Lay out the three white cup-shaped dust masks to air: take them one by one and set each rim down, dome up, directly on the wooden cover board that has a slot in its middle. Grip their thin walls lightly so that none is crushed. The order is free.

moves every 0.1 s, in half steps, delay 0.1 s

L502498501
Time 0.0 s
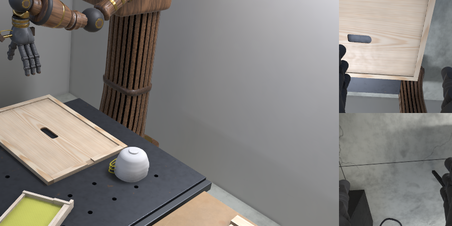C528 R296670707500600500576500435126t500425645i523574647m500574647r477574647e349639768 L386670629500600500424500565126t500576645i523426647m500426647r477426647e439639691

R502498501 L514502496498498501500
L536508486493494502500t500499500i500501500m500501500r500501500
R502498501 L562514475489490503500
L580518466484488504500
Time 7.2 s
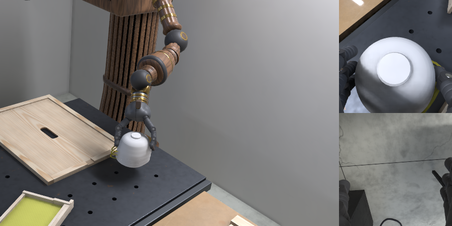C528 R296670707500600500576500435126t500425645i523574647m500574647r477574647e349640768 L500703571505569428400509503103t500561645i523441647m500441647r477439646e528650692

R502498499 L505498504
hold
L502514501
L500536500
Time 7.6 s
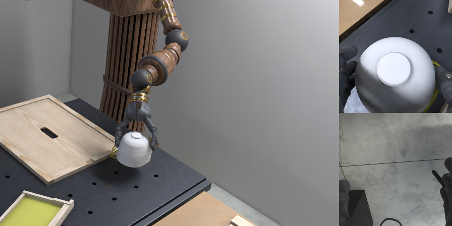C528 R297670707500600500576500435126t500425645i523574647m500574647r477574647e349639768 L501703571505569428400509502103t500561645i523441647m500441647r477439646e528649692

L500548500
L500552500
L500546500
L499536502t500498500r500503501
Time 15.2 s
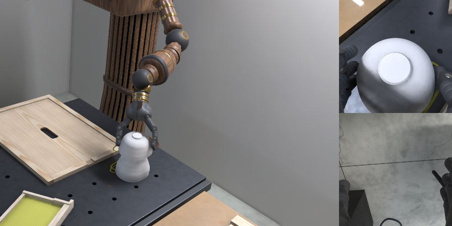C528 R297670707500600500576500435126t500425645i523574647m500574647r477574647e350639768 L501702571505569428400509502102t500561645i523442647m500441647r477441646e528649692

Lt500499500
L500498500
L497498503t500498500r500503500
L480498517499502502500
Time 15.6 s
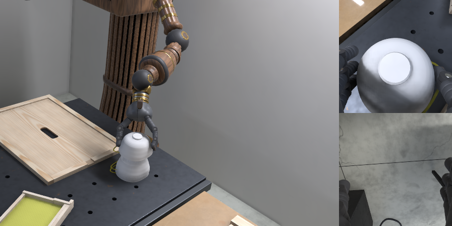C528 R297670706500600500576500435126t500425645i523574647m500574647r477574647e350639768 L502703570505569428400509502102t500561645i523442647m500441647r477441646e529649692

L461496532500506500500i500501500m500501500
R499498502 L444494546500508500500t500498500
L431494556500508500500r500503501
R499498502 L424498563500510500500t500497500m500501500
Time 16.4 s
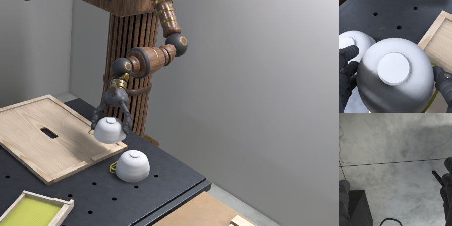C528 R297670707500600500576500435126t500425645i523574647m500574647r477574647e350640768 L474703592496569428401509514100t500559645i523443647m500442647r477441646e529657702

L424516564500512500500
L426518563500510500500
L424520563499510502500
L422520562499512502500
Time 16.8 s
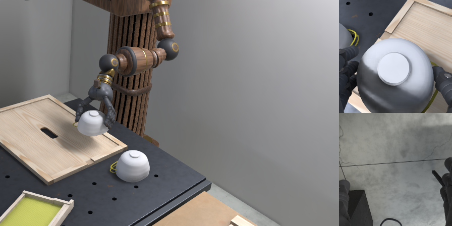C528 R297670707500600500576500435126t500425645i523574647m500574647r477574647e349639768 L457707607490569428403509522099t500559645i523443647m500442647r477442647e521667711

L422518562500512500500
L422518562502510501500
L424520563502510501500
L430520558500512500500
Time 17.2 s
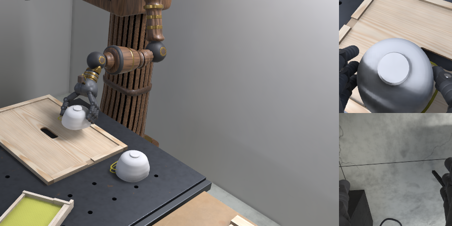C528 R297670707500600500576500435126t500425645i523574647m500574647r477574647e349639768 L439711621484569430405509530099t500559645i523443647m500442647r477442647e508676723

L439524550500512500500
L455532537
L474540523
L488538511
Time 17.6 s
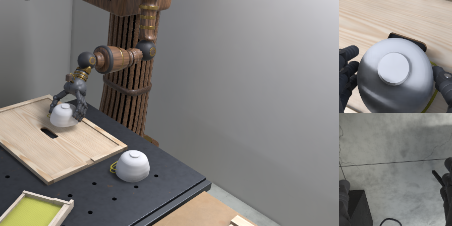C528 R296670707500600500576500435126t500425645i523574647m500574647r477574647e349640768 L426719631480569431407509536099t500559645i523443647m500442647r477442647e495680736

R504498501 L499528504t500499500r500502500
R502498501 L502516501r500501500
R501498496 L502508499t500501500i500499500m500499500r500499500
Lt500503500i500497500m500497500r500497500
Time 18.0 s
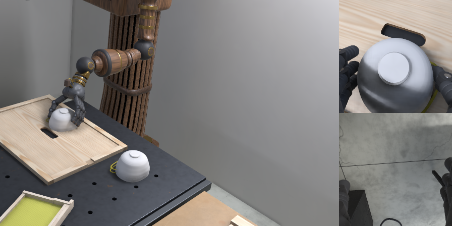C528 R297670707500600500576500435126t500425645i523574647m500574647r477574647e350640769 L426723631479569431407509536099t500559645i523443647m500442647r477442647e494680737

Lt500504500i500496500m500496500r500496500
Lt500505500i500494500m500495500r500495500
Lt500508500i500492500m500493500r500493500
Lm500494500
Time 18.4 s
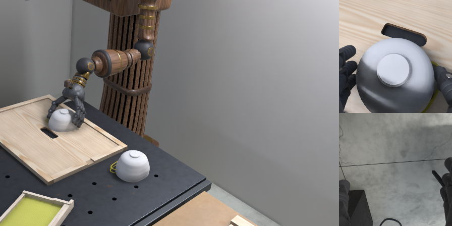C528 R297670706500600500576500435126t500425645i523574647m500574647r477574647e350639768 L426723631480569431407509536108t500563645i523438647m500438647r477437647e494680736

R499500504 L498500501
L498500501
hold
L501488502
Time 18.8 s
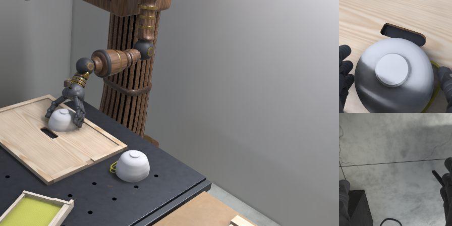C528 R296670707500600500576500435126t500425645i523574647m500574647r477574647e349640768 L426724631480569431407509536119t500569645i523433647m500432647r477432647e494680736

L503468505
R504496501 L506444508t500498500i500501500r500501500
R499498502 L505426510t500496500m500501500
L518422497500498500500i500503500m500503500r500503500
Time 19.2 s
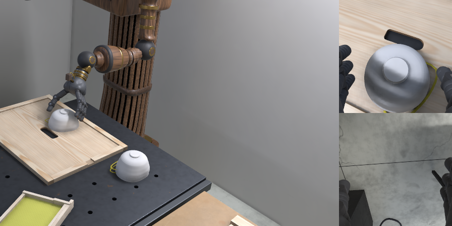C528 R297670706500600500576500435126t500425645i523574647m500574647r477574647e350640768 L427715632479569431407509536118t500568645i523433647m500432647r477433647e495680737

L541430477500494500500i500501500m500501500r500501500
L563450459500492500500i500501500r500501500
L578478444500490500500t500501500m500499500
L584494438500488500500t500500501i500501500m500501500r500501500
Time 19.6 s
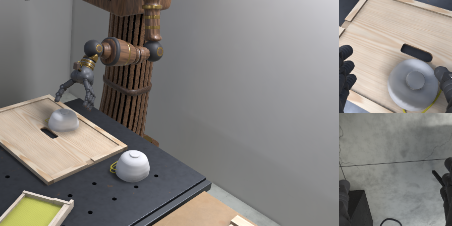C528 R296670707500600500576500435126t500425645i523574647m500574647r477574647e349640768 L437702626483569430406509532114t500565645i523435647m500434647r477435647e505678729

L584500436500488500500t500499500i500502500m500503500r500502500
R500500500 L584500438500488500500i500501500m500501500r500501500
L583498440498488499500t500498500i500501500
L583500440498488499500t500499500m500501500r500501500
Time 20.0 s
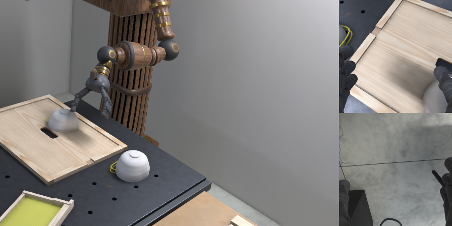C528 R297670707500600500576500435126t500425645i523574647m500574647r477574647e349640768 L456702612489569429403508523111t500565645i523436647m500436647r477436647e521668715

L584500438500488500500i500501500m500501500
L584500438500490500500t500501500
L583498440500490500500
L583498440500488500500
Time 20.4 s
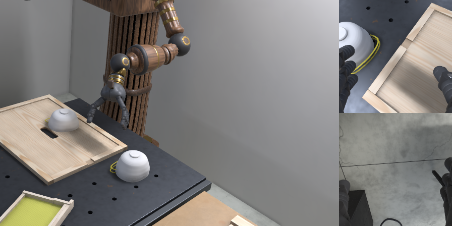C528 R297670707500600500576500435126t500425645i523574647m500574647r477574647e350640769 L475702598495569428402508515110t500564645i523437647m500436647r477437647e532657706

L581498439500488500500
L576500442501488498500
L569500446499490498500
L560500456498492499500
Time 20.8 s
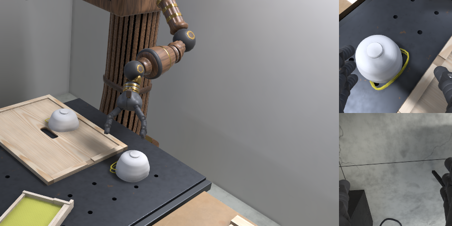C528 R297670706500600500576500435126t500425645i523574647m500574647r477574647e350639768 L492702584501570428401509506111t500565645i523437647m500436647r477437647e536650699

L548498467500494500500
L531498480500496500500
L513498491
hold
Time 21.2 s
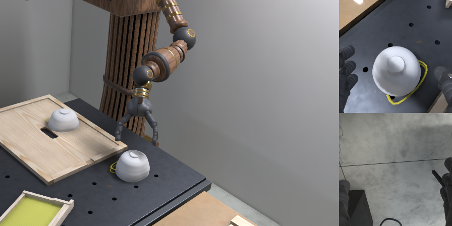C528 R297670706500600500576500435126t500425645i523574647m500574647r477574647e349639768 L501702577504569428400509503111t500565645i523437647m500436647r477437647e536647696

R501498504 L498498501
hold
hold
hold
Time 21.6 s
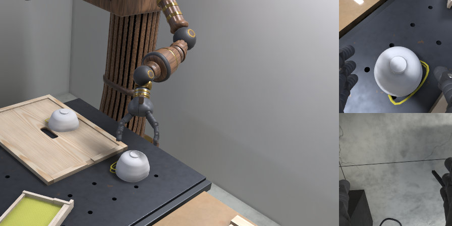C528 R297670707500600500576500435126t500425645i523574647m500574647r477574647e350640768 L502702578504569428400509502111t500565645i523437647m500436647r477437647e536647696

hold
L494500498
L494500498
hold
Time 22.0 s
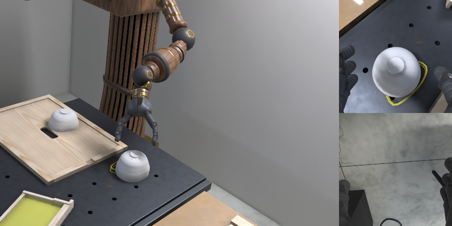C528 R297670707500600500576500435126t500425645i523574647m500574647r477574647e350640768 L501702577504569428400508503111t500565645i523437647m500436647r477437647e535647696

hold
L504518495
L504538487
L502552480
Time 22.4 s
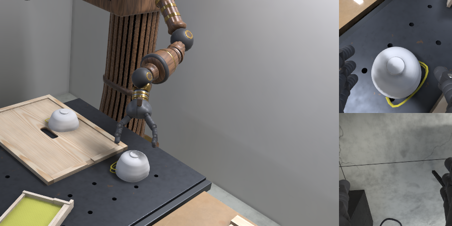C528 R297670707500600500576500435126t500425645i523574647m500574647r477574647e349640768 L501705576504569428400509503111t500565645i523437647m500436647r477437647e534648695

L503558478t500496500i500504500m500503500r500504500
L501554482i500505500m500504500r500505500
L500546487t500496500m500504500
L500536494t500501500i500501500m500499500r500501500
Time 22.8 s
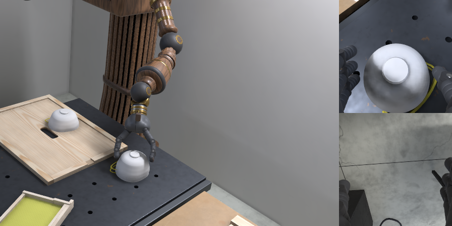C528 R297670706500600500576500435126t500425645i523574647m500574647r477574647e350640768 L501717571504569428400509503105t500562645i523441647m500439647r477441647e523654694

L502526499t500501500m500499500
R501496502 L502512501m500500499
R501498498 L502504501t500499500i500501500m500501500r500501500
L502502499t500498500
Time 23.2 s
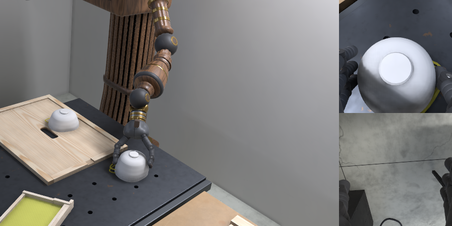C528 R297670707500600500576500435126t500425645i523574647m500574647r477574647e350640769 L501722571504569428400509503105t500563645i523442647m500440647r477441647e518655692

Lm500501500
R501500498
hold
L502498501
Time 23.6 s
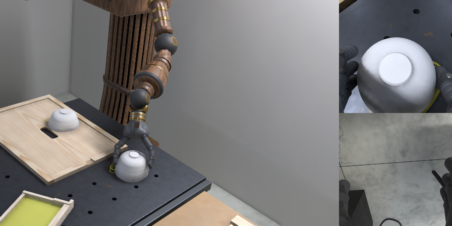C528 R297670706500600500576500435126t500425645i523574647m500574647r477574647e350639768 L501722571504569428400509503104t500562645i523442647m500441647r477441646e518655692

L500494500
R499500504 L498488499r500502500
L498476499t500498500i500501500
L499462502
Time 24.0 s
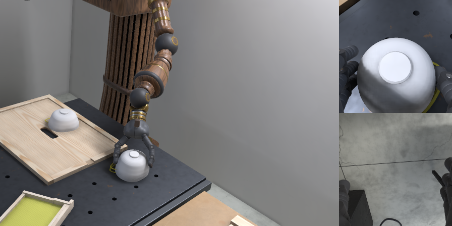C528 R296670706500600500576500435126t500425645i523574647m500574647r477574647e349640768 L501721571504569428400509502104t500562645i523442647m500441647r477441646e518655692

R501496502 L501452502
L500448500
L498454499
L498464499
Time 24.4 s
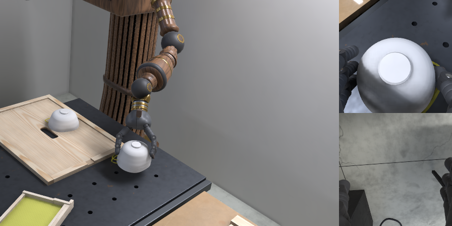C528 R297670707500600500576500435126t500425645i523574647m500574647r477574647e349639768 L502709571504569428400509502103t500562645i523443647m500441647r477441646e525652693

R499500502 L498480499
L500492500
L501498502
R502498499 L504498501
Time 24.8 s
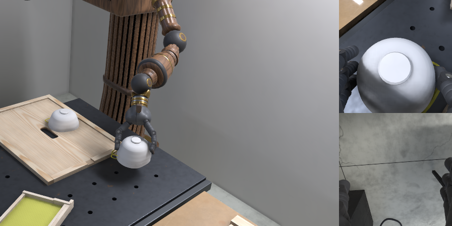C528 R296670707500600500576500435126t500425645i523574647m500574647r477574647e349640768 L501707571504569428400509503103t500562645i523443647m500441647r477441646e526651692

hold
hold
R500500500 L499500502
L499504502
L499522502
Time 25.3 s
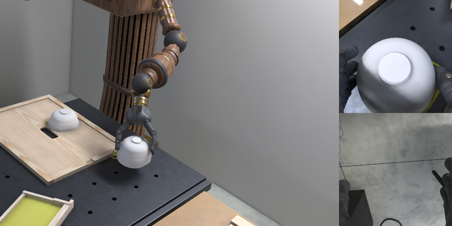C528 R297670706500600500576500435126t500425645i523574647m500574647r477574647e349640768 L501707571504569428400509503103t500562645i523443647m500441647r477441646e527650692

L500540500
L500550500
L499548502
R501498502 L501536502
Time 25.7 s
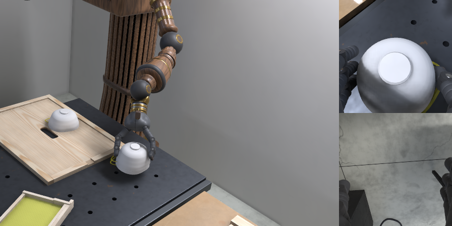C528 R296670707500600500576500435126t500425645i523574647m500574647r477574647e350640768 L501715571504569428400509503103t500562645i523443647m500441647r477441646e522653693

R500498500 L504524501t500499500
R499500498 L504514499r500501500
R501500496 Lt500501500i500499500r500499500
hold
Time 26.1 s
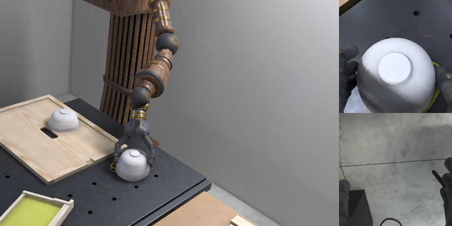C528 R296670707500600500576500435126t500425645i523574647m500574647r477574647e350639768 L501721571504569428400509503103t500562645i523443647m500441647r477441646e519655692

hold
Lt500499500i500498500
hold
hold
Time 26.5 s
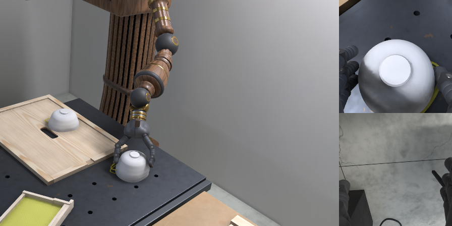C528 R297670706500600500576500435126t500425645i523574647m500574647r477574647e350639768 L501721571504569428400509502104t500563645i523442647m500441647r477440646e518655692

R499500504 L498498501
L501498502
R499498504 L501498504
hold
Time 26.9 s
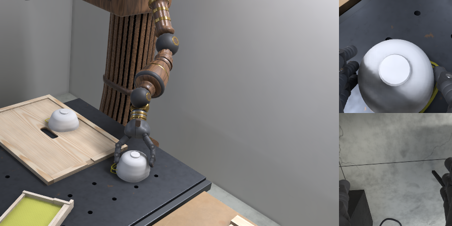C528 R297670706500600500576500435126t500425645i523574647m500574647r477574647e349639768 L502721571504569428400509502103t500562645i523441647m500441647r477440646e519655693

Lr500501500
hold
hold
hold
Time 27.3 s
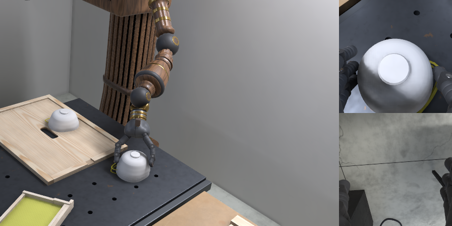C528 R296670707500600500576500435126t500425645i523574647m500574647r477574647e349639768 L502721571504569428400509503103t500562645i523441647m500441647r477440646e519655693

L502506501t500501500i500498500m500498500r500498500
L502512501
L500510500
Lt500499500i500504500m500504500r500505500
L500498500i500505500m500505500
